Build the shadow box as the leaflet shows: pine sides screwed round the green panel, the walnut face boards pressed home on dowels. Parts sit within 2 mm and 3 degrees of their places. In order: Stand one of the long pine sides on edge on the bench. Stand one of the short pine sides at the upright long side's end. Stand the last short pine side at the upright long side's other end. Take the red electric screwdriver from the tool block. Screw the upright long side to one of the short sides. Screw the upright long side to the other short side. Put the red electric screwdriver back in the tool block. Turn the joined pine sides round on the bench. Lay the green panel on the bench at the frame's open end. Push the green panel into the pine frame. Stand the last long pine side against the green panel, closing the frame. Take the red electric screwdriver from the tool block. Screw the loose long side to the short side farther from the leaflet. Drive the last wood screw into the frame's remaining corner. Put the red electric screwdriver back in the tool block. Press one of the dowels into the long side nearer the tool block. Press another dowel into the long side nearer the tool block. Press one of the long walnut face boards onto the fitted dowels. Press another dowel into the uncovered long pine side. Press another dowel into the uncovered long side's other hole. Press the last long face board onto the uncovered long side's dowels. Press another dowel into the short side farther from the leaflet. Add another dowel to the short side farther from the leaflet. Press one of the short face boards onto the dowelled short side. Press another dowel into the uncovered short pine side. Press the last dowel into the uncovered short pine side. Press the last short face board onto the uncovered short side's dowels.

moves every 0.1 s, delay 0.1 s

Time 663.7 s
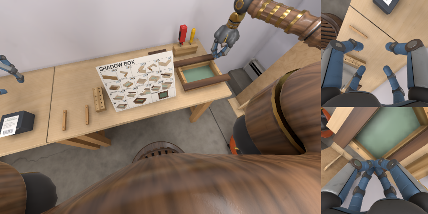C565 R596643413499600499471500596002t500489679i511500679m500511679r489500679e649566323 L328610335500600500400500490086t500553679i553500679m501448678r448500678e327544231

R519522513501502499500e496510505
R507522504
R500512500
hold
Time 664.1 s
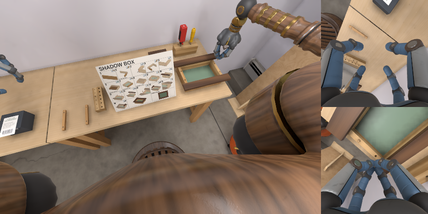C565 R601652416500600499473500596002t500489679i511500679m500511679r489500679e648569323 L328609335500600500400500490086t500553679i553500679m501448678r448500678e327544231

hold
R500500499
R500500499
hold
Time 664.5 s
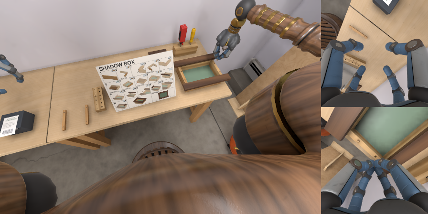C565 R601652417500600500473500596002t500489679i511500679m500511679r489500679e648570324 L328609335500600500400500490086t500553679i553500679m501448678r448500678e327544231

hold
R499499499
hold
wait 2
R500506500
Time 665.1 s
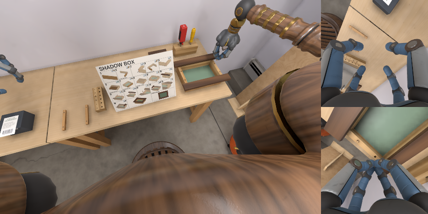C565 R601652417500600500473500596002t500489679i511500679m500511679r489500679e648570324 L328609335500600500400500490086t500553679i553500679m501448678r448500678e327544231

R499513501
R499514500
R500512499
R500510499
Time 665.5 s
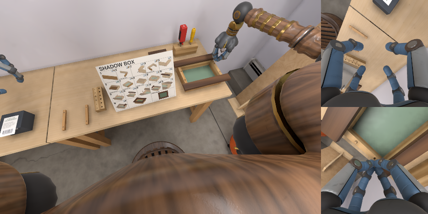C565 R600656417500600500473500596002t500489679i511500679m500511679r489500679e647573324 L328609335500600500400500490086t500553679i553500679m501448678r448500678e327544231

R500507499
R500504500
R500502499
R500502499
